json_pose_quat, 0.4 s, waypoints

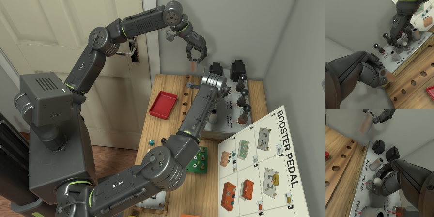R 632 16 115, 0 0 -100, 76 66 1, 30, tips 13 18 105, 20 60 105, 5 60 105, -9 34 56, -18 33 50. L 621 175 195, -1 0 -100, -83 56 0, 19, tips 13 -21 105, 20 -53 106, 5 -51 104, -8 -36 47, -18 -35 43. Base. Camera 274 -488 809, 18 60 -78, 94 -33 -4
{"right": {"position": [0.632, 0.016, 0.115], "rotation": [0.001, 0.415, 0.910, 0.003], "gripper": 0.030, "thumb": [0.013, 0.018, 0.105], "index": [0.020, 0.060, 0.105], "middle": [0.005, 0.060, 0.105], "ring": [-0.009, 0.034, 0.056], "little": [-0.018, 0.033, 0.050]}, "left": {"position": [0.621, 0.175, 0.195], "rotation": [0.003, 0.467, -0.884, 0.000], "gripper": 0.019, "thumb": [0.013, -0.021, 0.105], "index": [0.020, -0.053, 0.106], "middle": [0.005, -0.051, 0.104], "ring": [-0.008, -0.036, 0.047], "little": [-0.018, -0.035, 0.043]}, "base": [0.000, 0.000, 0.000]}

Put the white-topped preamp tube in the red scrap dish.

{"right": {"position": [0.632, 0.016, 0.106], "rotation": [0.000, 0.415, 0.910, 0.003], "gripper": 0.025, "thumb": [0.013, 0.022, 0.105], "index": [0.020, 0.057, 0.105], "middle": [0.005, 0.057, 0.105], "ring": [-0.009, 0.034, 0.055], "little": [-0.018, 0.032, 0.050]}, "left": {"position": [0.620, 0.175, 0.195], "gripper": 0.003, "thumb": [0.016, -0.031, 0.102], "index": [0.019, -0.043, 0.103], "little": [-0.018, -0.034, 0.044]}}
